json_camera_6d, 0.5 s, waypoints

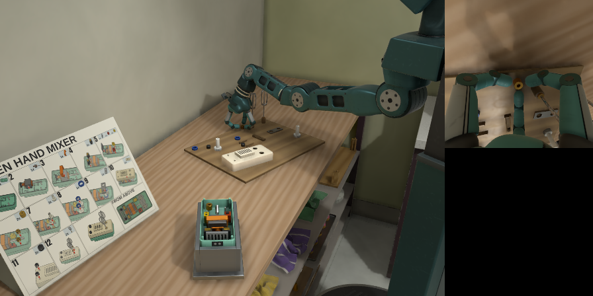R 85 -88 1708, 13 79 60, 96 -25 11, 26, tips 0 -21 136, 18 11 136, -18 11 136. Base. Camera 702, -1 -89 -45
{"arm": {"position": [0.085, -0.088, 1.708], "rotation": [-0.236, -0.565, 0.791, 0.962, -0.248, 0.110], "gripper": 0.026, "thumb": [0.000, -0.021, 0.136], "index": [0.018, 0.011, 0.136], "middle": [-0.018, 0.011, 0.136]}, "base": [0.000, 0.000, 0.000]}

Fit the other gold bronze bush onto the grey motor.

{"arm": {"position": [0.084, -0.083, 1.711], "rotation": [-0.237, -0.566, 0.790, 0.962, -0.248, 0.111], "gripper": 0.021, "thumb": [0.000, -0.017, 0.136], "index": [0.015, 0.009, 0.136], "middle": [-0.015, 0.009, 0.136]}, "base": [0.000, 0.000, 0.000]}
